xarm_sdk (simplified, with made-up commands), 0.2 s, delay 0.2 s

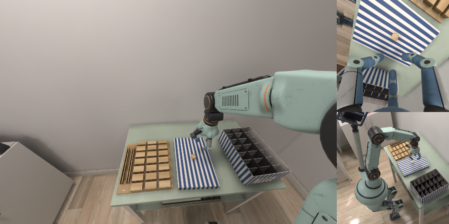R 387 -3 139, 0 -1 -100, 100 -5 0, 46, tips 0 -31 146, 27 15 147, -26 15 146. Base. Camera 62 203 622, 77 -6 -64, -8 -100 0
arm.set_servo_cartesian([387.2, -2.6, 138.6, 179.7, 0.5, 87.0])
arm.set_gripper_position(273)
arm.move_thumb(0.0, -31.0, 146.3)
arm.move_index(26.8, 15.5, 146.6)
arm.move_middle(-26.2, 15.4, 146.2)
base.move(0.0, 0.0, 0.0)

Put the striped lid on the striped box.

arm.set_servo_cartesian([374.8, 37.7, 69.3, 179.9, 0.0, 86.8])
arm.set_gripper_position(274)
arm.move_thumb(0.0, -31.1, 146.3)
arm.move_index(27.0, 15.4, 146.6)
arm.move_middle(-27.2, 16.3, 146.4)
base.move(0.0, -0.1, 0.0)
